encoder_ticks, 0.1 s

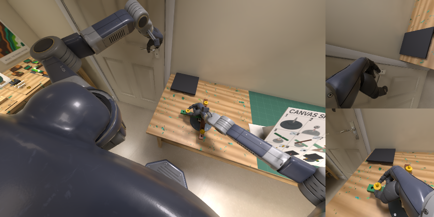R joints 27 63 -109 85 36 -18 89, 476 103 90, -18 67 -72, 96 27 0, 9, tips 15 31 124, 15 65 125, 6 45 63, -10 43 56, -22 41 51. L joints 69 95 -80 84 71 -62 -4, 583 439 334, 12 40 -91, -96 27 -1, 30, tips 15 -16 124, 15 -77 125, 6 -44 74, -10 -40 66, -21 -39 60. Torso joints 630. Base. Head 34 57. Camera 92 41 678, 44 30 -84, 56 -83 0
2352,2762,808,3018,2457,1840,3061,9,15,31,124,15,65,125,6,45,63,-10,43,56,-22,41,51,2832,3131,1141,3001,2861,1341,1997,30,15,-16,124,15,-77,125,6,-44,74,-10,-40,66,-21,-39,60,630,0,0,2048,2436,2700

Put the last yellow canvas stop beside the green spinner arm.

2352,2762,808,3018,2456,1840,3061,0,16,49,117,18,46,119,6,45,62,-10,44,56,-21,41,51,2832,3131,1141,3001,2861,1341,1997,30,16,-16,124,15,-77,125,6,-44,73,-10,-40,66,-21,-39,60,630,0,0,2048,2436,2700
